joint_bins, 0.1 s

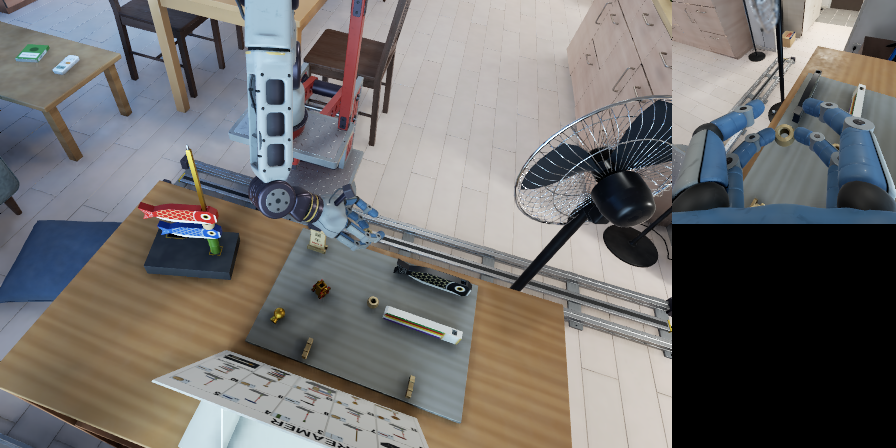R joints -21 35 114 69 66 -56, 680 375 163, -38 77 -51, 90 44 0, 42, tips 19 -29 147, 18 29 147, -18 19 144, -18 -18 144. Torso joints 331. Base. Camera 1245 404 854, -62 -12 -78, -30 95 9

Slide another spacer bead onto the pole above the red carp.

132 118 129 124 132 136 85 128 128 128 128 128 128 128 128 128 128 128 128 128 128 128 128
